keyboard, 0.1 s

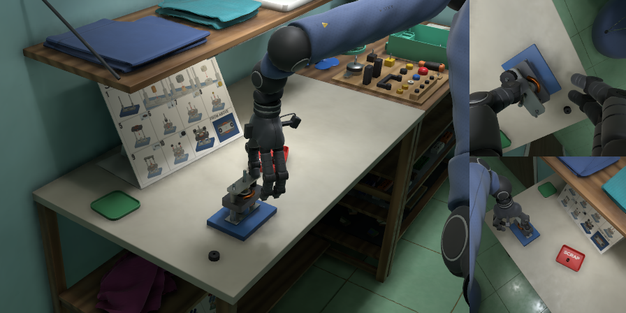R 89 769 1210, 0 100 0, 35 1 -94, 67, tips 0 -43 177, 15 47 178, -15 46 178. Base. Camera 904, 2 50 86, 100 -3 0

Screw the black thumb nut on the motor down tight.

> a7 w5 z4
